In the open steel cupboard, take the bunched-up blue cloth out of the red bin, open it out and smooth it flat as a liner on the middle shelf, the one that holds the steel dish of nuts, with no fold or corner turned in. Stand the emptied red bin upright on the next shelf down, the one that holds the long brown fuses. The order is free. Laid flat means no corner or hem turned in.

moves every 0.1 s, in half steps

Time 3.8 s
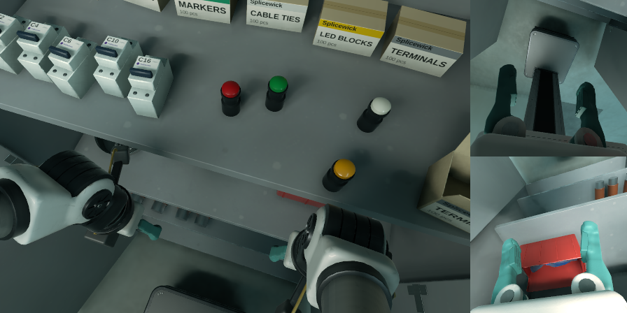C566 R526631261500600500405500530072e506528205 L456633276500600500595500470072e424528229

R498498498 L498498498
R498502498 L498500498
R498508498e500510500 L498508498e500510500
R498518498e500520500 L500518498e500520500
R500528498e498532498 L500530500e500532500
R500536500e500540498 L500536500e498540500
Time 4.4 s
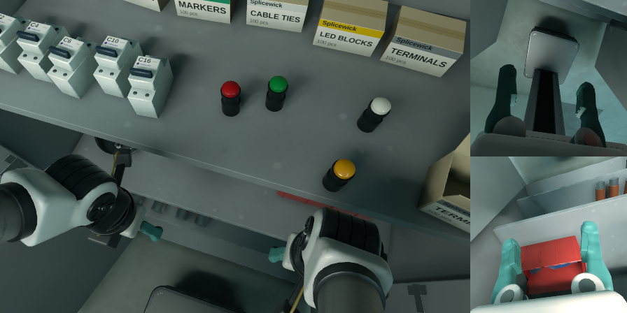C566 R526634261500600500405500530072e506531205 L456636276500600500595500470072e424531229

R500546500e500548502 L498548500e500546500
R498556498e501550504 L498554498e504550503
R498558498e503550507 L498558498e505550505
R498556498e503550505 L498556498e505550505
R500550498e500548502 L498550498e502550502
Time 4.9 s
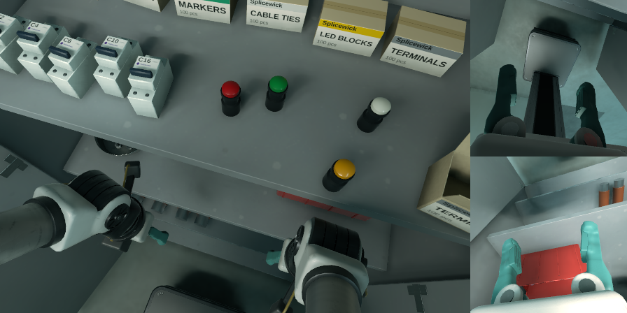C566 R526647261500600500405500530072e506542207 L456649276500600500595500470072e425542230

R498546498e500548500 L500548498e500548500
R498542498e498548498 L500544498e498548498
R498544498e500548498 L498546498e498548498
R498548500e500548500 L498546498e500548500
R500546498e500548500 L498546500e500548500
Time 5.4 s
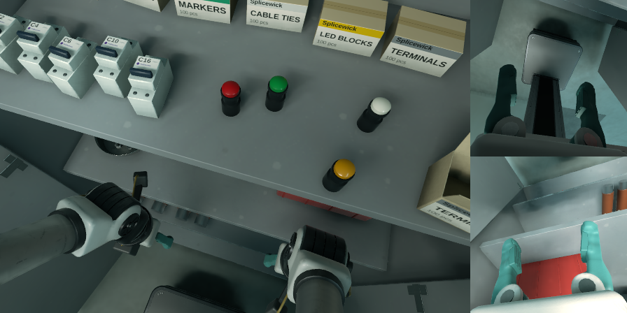C566 R526658261500600500405500530072e506554207 L456660276500600500595500470072e425553230

R498548498e500548500 L500546500e500548500
R498544498e498548498 L500546498e498548500
R498548498e500548500 L498548498e500548500
R500544500e500548500 L498544498e498548498
R500546500e500548500 L498546498e500548498
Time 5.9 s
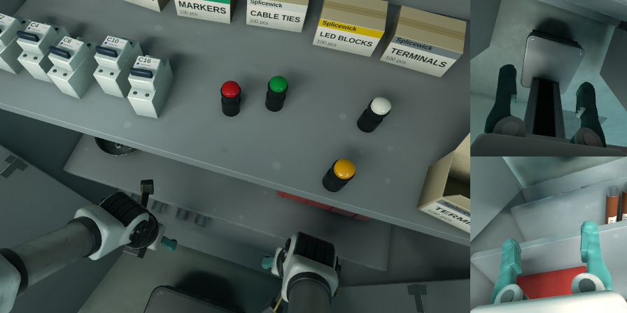C566 R526670261500600500405500530072e506565207 L456672276500600500595500470072e425565230

R500546500e500548500 L500548498e500548500
R498548498e500548500 L498548500e502548502
R498544498e500548498 L498544500e498548500
R498546498e500548498 L498544500e498548498
R498546498e500550498 L500546498e500550500
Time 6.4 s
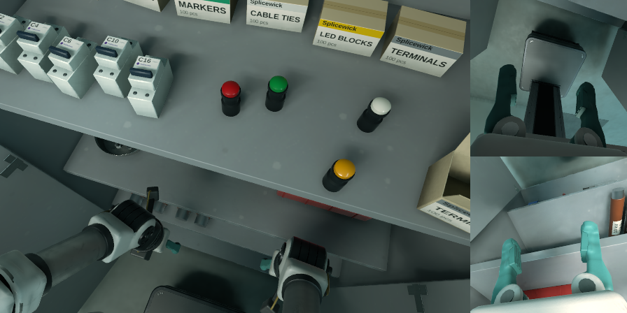C566 R526681261500600500405500530072e506576206 L456683276500600500595500470072e425576230

R500546498e498548500 L500546498e500548500
R500544498e498548500 L500546498e500548500
R498548500e500548502 L498548498e500548500
R498546500e500548500 L498546498e500548500
R498540500e499546496 L498540500e497546495
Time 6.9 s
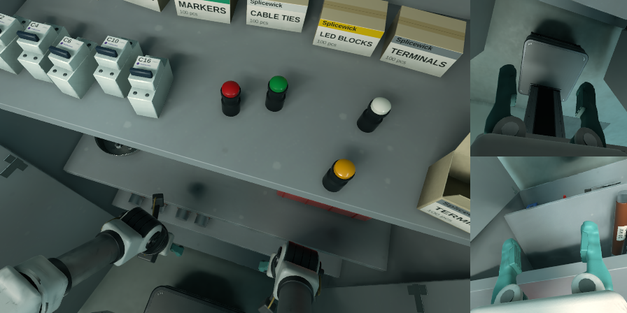C566 R526692261500600500405500530072e506588207 L456694276500600500595500470072e425587230

R500528498e498542489 L500530500e493542493
R500518498e498530491 L500518498e493530493
hold
hold
hold
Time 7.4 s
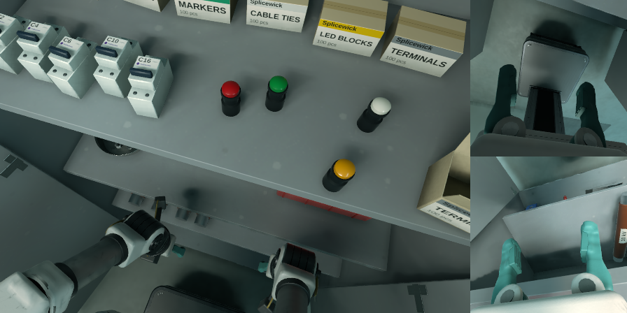C566 R526696261500600500405500530072e506593205 L456698276500600500595500470072e423593228

L498502500
hold
hold
R512482513509488496463
R523466527518476490500
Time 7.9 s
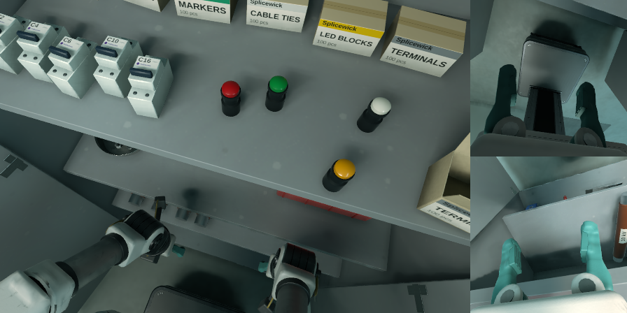C566 R527696262500600501404500528072e506593205 L456699276500600500595500470072e424593229

R533452537523468486500
R534452535524466484500
R534452535524466484500
R533452537522466482500
R533452537520468480500
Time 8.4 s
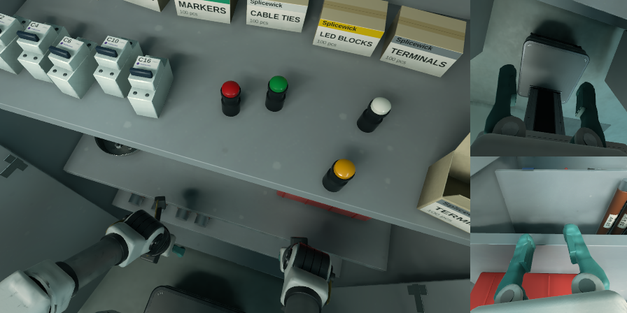C566 R535685270509597521400509502035e504592199 L456699276500600500595500470072e424593229

R533452537521468478500
R532452535521468478500
R532452535519468477500
R530454535515470475500
R526458534513470474500
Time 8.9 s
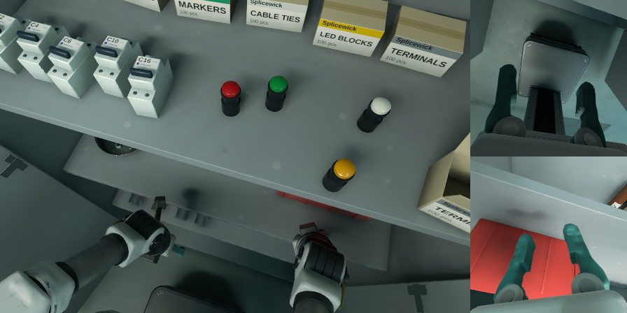C566 R542674279518590539406528479035e504592195 L456699276500600500595500470072e424593229

R523460535514468472500
R521462535512468474500
R519464535510468471500
R519464535510468471500
R518464532508470469500
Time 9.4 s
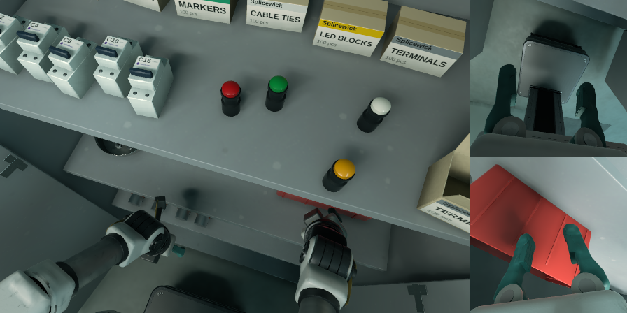C566 R547666288525582552423549460035e504592196 L456699276500600500595500470072e424593229

R520464533508470469500
R520464533508472469500
R519464535508472469500
R519462535507474467500
R520464533505474464500
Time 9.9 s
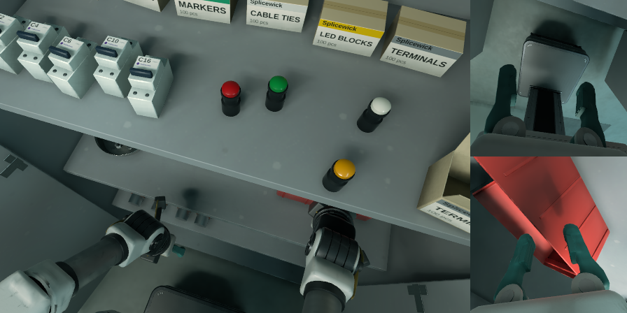C566 R552658296531571563449568448035e504592197 L456699276500600500595500470072e424593229

R520464533505474464500
R516466530507476467500
R510476520504484478500
hold
R500496500
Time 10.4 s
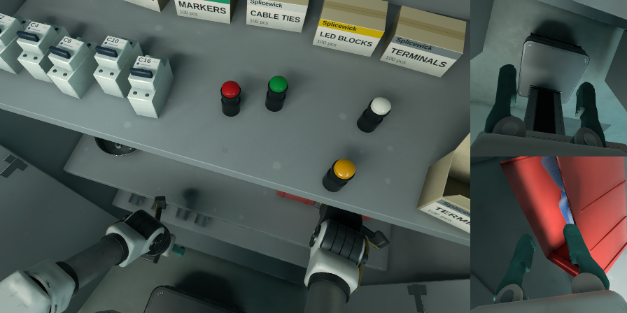C566 R556652302535562570473578444035e505592200 L456699276500600500595500470072e424593229

hold
hold
hold
hold
R497496495
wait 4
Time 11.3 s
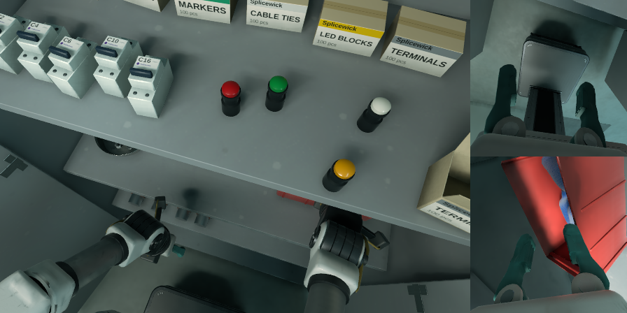C566 R555651302535562571473579445035e505592199 L456699276500600500595500470072e424593229

R511508537505498497500
R524520574507496493500
R530534592504492493500
R526544581495492495500
R518552561482488496500
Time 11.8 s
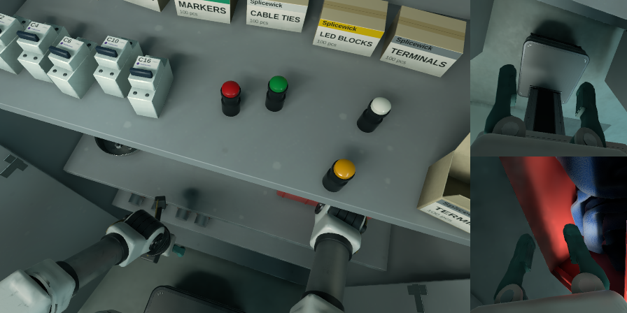C566 R561658318533561572478579443035e510596213 L456699276500600500595500470072e424593229

R513560546474486497520
R508562528467486499500
R504564519465486503500
R501558506462488505500
R498556498462488506500
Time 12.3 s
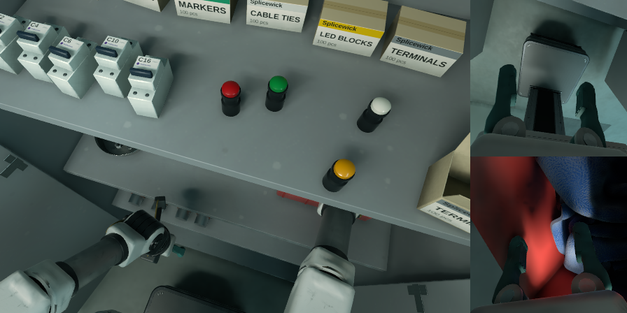C566 R562673324525579556485560422055e516604228 L456699276500600500595500470072e424593229

R498552491462490508500
R495552487461492512500
R493552482462494515500
R494550480464496515500
R495534485477498512500
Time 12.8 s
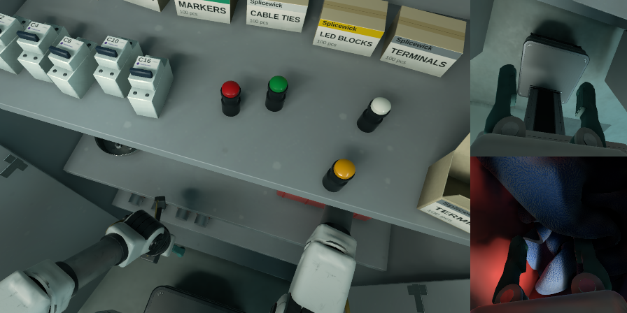C566 R561684321514594531485533407054e520612236 L456698276500600500595500470072e424593229

R496522491489500506500
R499518496498500502490
R498516498500500500490
R498516498500500500490
hold
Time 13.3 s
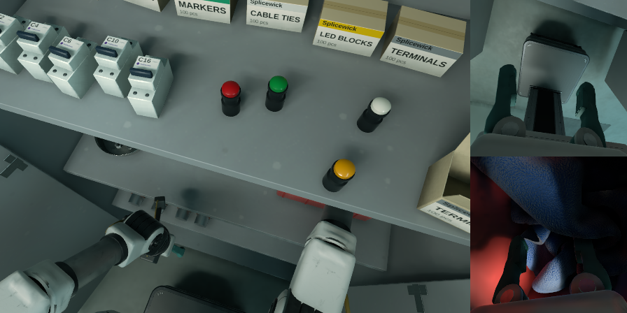C566 R561684320513595527485529405050e521613238 L456699276500600500595500470072e424593229

hold
R500514502504502501490
R501514504504502501490
R501512504504500499490
R501512504502500498490
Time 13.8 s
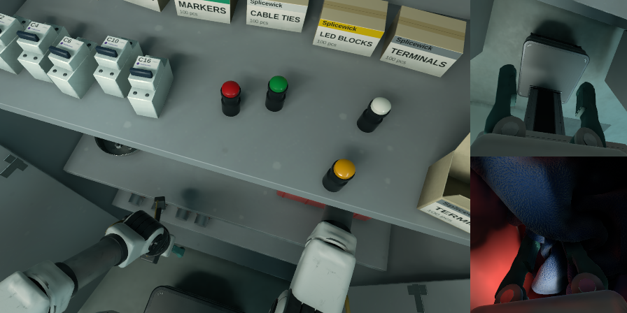C566 R561685320513595527485529406023e521614238 L456699276500600500595500470072e424593229

R500508502502500498490
R500508502502500500490
R500504502502500500493
R500504502502500500493 L500498498
hold
hold
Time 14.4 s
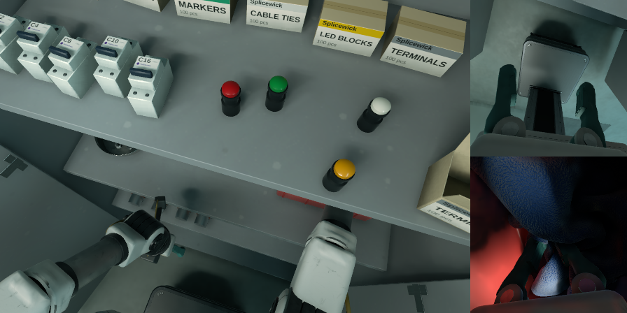C566 R561686320512595527485529406007e521614238 L456698276500600500595500470072e424593229

hold
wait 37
R501486506516504493500 L498472528514500493483
R502468511531508488500 L496446558528502483500
R503452513542510486500 L492426578539502479500
R502444513542508486500 L492426580540504482500
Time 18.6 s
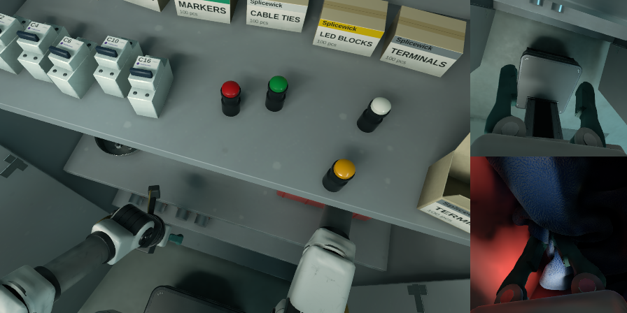C566 R561682322519589541483544412007e519609234 L456691285508599514595496469062e419592224

R503444513544508486500 L494424580542504484500
R502442511544508486500 L494426580542504486500
R503440505543510488500 L492426578544504486500
R500432502543510490500 L493426576545504489500
R498430498542510492500 L494430570545504489500
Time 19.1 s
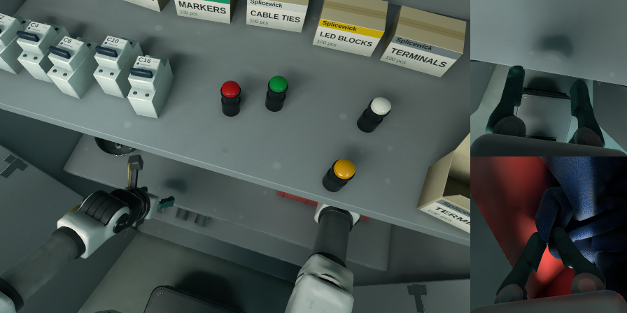C566 R562668324530569566483572433007e515602224 L454674303520587545594497465055e413592217

R499426496542510492500 L495436566543502488500
R499426494542508492500 L497444556544500486500
R497424493543506490500 L498450551544498486500
R498422491543504490500 L499456543544496485500
R498420491543504488500 L500458539542496484500
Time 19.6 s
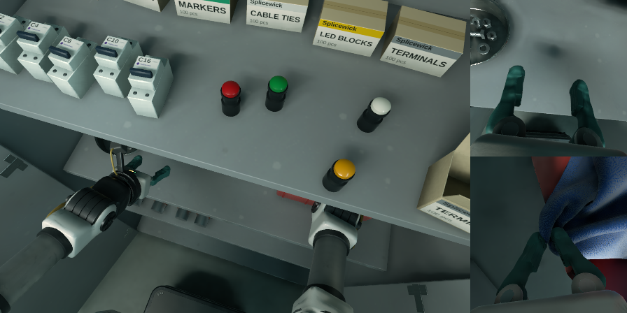C566 R562651323538541583485591462007e513597215 L453660317527564572593500464055e413592215

R498420491542502486500 L501460537542496484500
R496420491540500482500 L501460537542498484500
R490422490539498481500 L495462534542498484500
R484428491536496483500 L492464527540502484500
R469442494529488488500 L485472513536508485500
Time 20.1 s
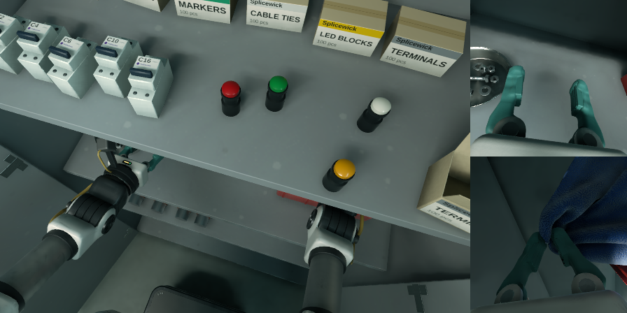C566 R560633321541508591497600493006e511595209 L453651326532534589594500466055e418592216

R452456496522478492500 L480480498531518486500
R429474500513470495500 L473488482528526485500
R414486503509462498500 L469494471523534486500
R407494505504458499500 L467498463521536488500
R403498505502456500500 L468502459518538490500
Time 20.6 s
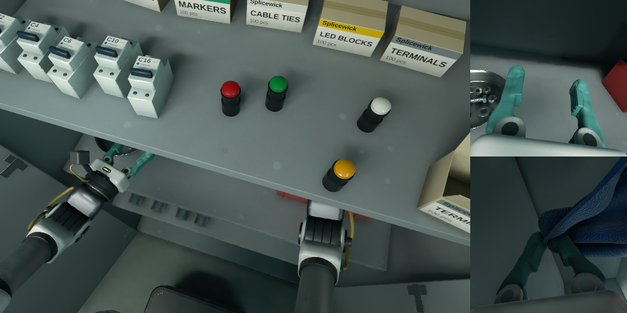C566 R544627321518496598501600504006e508594205 L447649322553510584585499447055e416592219

R401498504500456500500 L472504456515540489500
R399498504500454500500 L475506454510542492500
R399500504500454500500 L479508451507544495500
R402500502500454500500 L482510447505544497500
R400500498500456500500 L485512446502546498500
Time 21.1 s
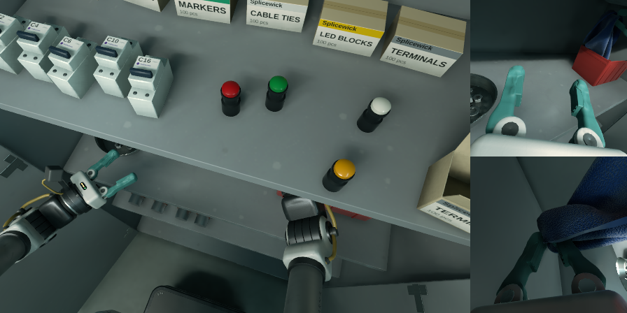C566 R521627322483496598499600504006e507593205 L442651311578500563563500422055e414592226

R400500492498456500500 L487512446500546498500
R394502478498458498500 L487512446502546500500
R393502464498460498500 L487514444502544500500
R388504448498462498500 L487514444502544500500
R388506440496462497500 L488512449500542500500
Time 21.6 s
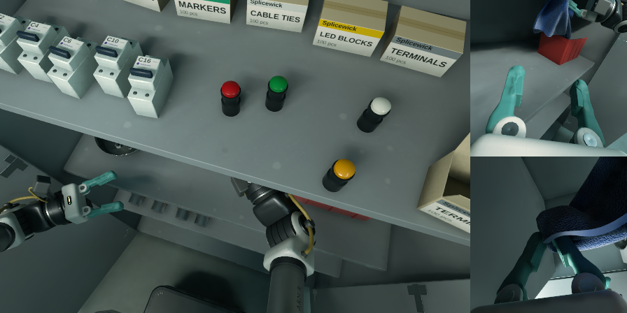C566 R497628316452497588499600503006e505593203 L439654298595500532532500405055e411594235

R391508435496462497500 L491508465500530500500
R397508434496464497500
R411508435496468497500 L500500498502504500500
R429508438496474497500
R449508442496478497500 L500498498
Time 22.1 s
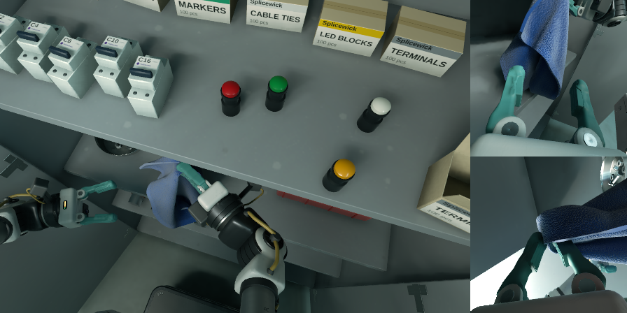C566 R474630301431501572501600499006e500592195 L438655294598500518518499402055e411595239

R466506448496482497500e478500477
R483504466
R495500485
R501498496500498500500
R502498498
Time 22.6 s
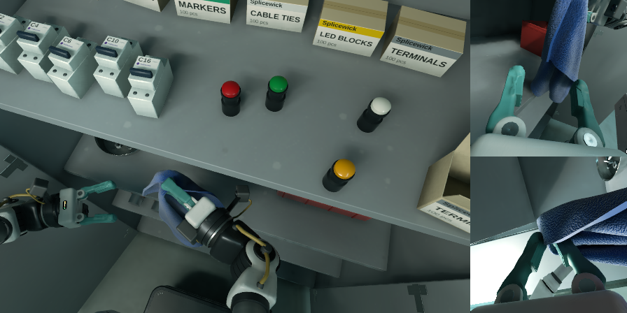C566 R469631294425503566502600498006e497592192 L437655294598500519519500402055e410595239

hold
hold
hold
L503496496
hold
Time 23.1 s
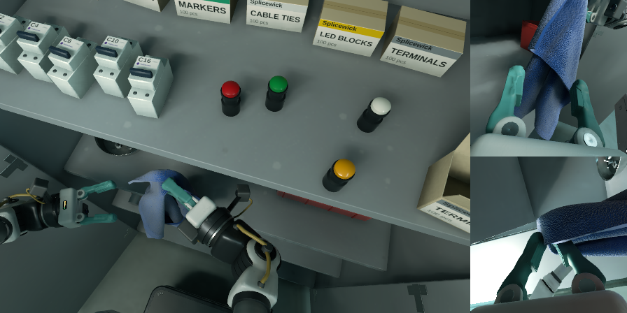C566 R470631295425503566502600498006e497592192 L437655294598500519519500402055e411595239

hold
hold
hold
hold
hold
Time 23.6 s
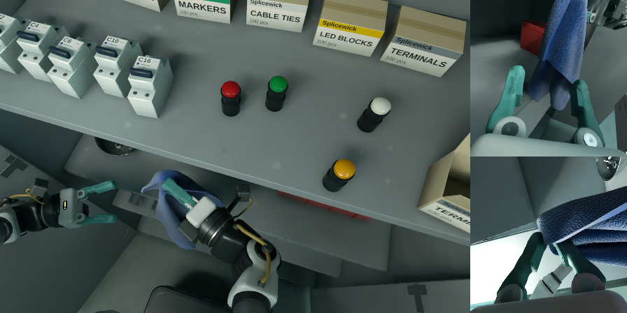C566 R470631295425503566502600498006e497592192 L438655293598500519519500402055e411595238

hold
hold
hold
hold
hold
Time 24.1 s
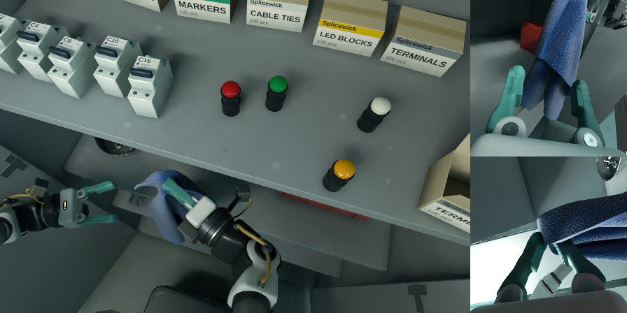C566 R470631295425503566502600498006e497592192 L438655293598500519519500402055e411595238

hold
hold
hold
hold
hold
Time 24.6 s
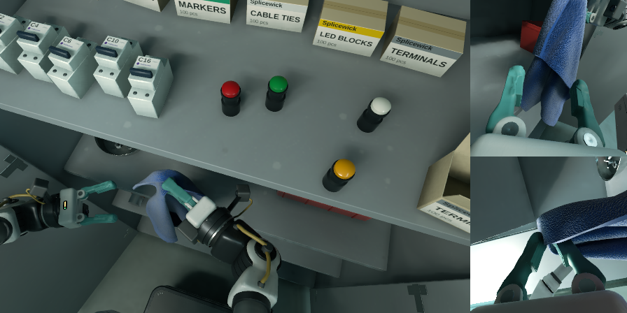C566 R470631295425503566502600498006e497592192 L438655293598500519519500402055e411595238

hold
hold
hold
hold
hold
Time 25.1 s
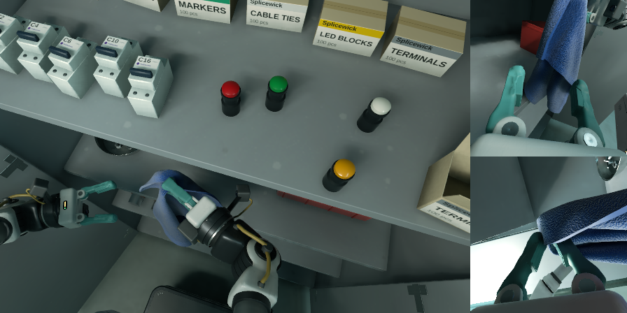C566 R470631295425503566502600498006e497592192 L438655293598500519519500402055e411595238

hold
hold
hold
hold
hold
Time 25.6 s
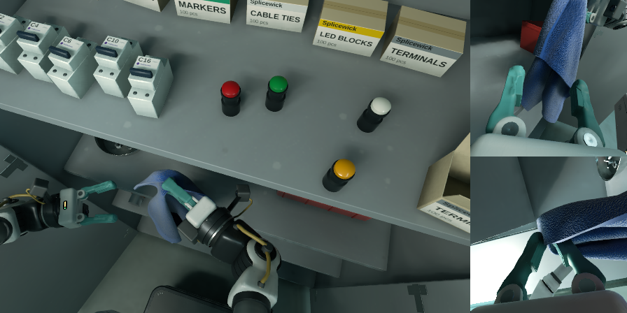C566 R470631295425503566502600498006e497592192 L438655293598500519519500402055e411595238

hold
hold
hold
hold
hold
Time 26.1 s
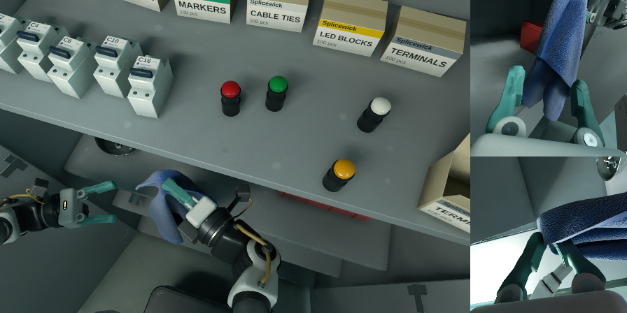C566 R470631295425503566502600498006e497592192 L438655293598500519519500402055e411595238

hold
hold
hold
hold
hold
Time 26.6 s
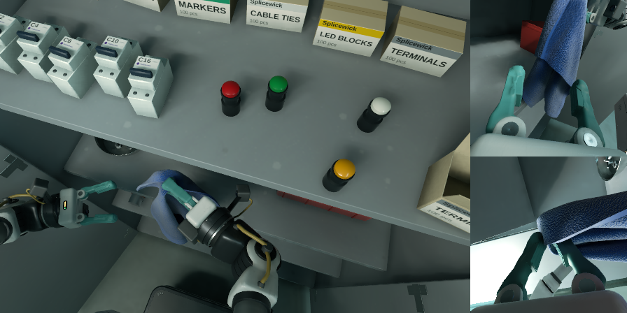C566 R470631295425503566502600498006e497592192 L438655293598500519519500402055e411595238

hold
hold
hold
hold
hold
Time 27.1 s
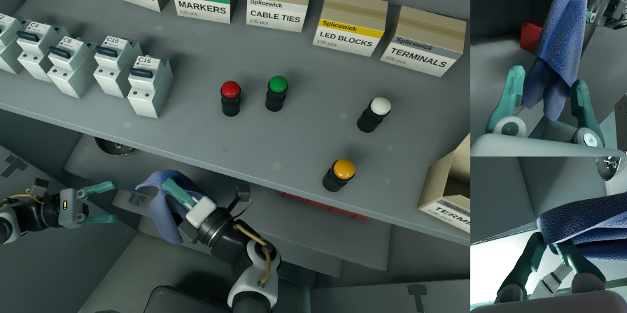C566 R470631295425503566502600498006e497592192 L438655293598500519519500402055e411595238

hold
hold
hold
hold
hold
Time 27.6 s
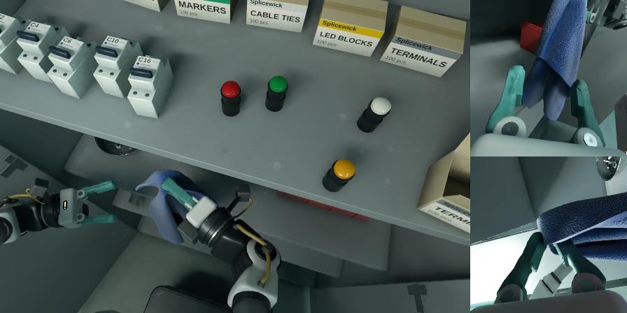C566 R470631295425503566502600498006e497592192 L438655293598500519519500402055e411595238

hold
L528490514502508500495
L553484529502516500500
L571482533500516500500
L566488526500512502500
